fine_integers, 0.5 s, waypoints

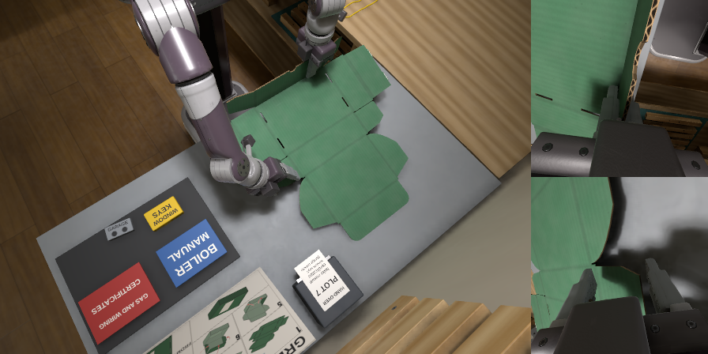R 615 -140 879, 22 53 -82, -13 -82 -56, 66. L 401 103 944, 0 1 -100, -100 0 0, 7. Base. Camera 777 -340 1607, -26 22 -94, 58 81 3
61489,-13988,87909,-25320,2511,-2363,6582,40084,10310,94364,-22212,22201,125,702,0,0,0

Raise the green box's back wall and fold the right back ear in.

62254,-10583,88652,-25318,2515,-2347,5832,40045,10395,94377,-22217,22203,138,21,-6,4,1
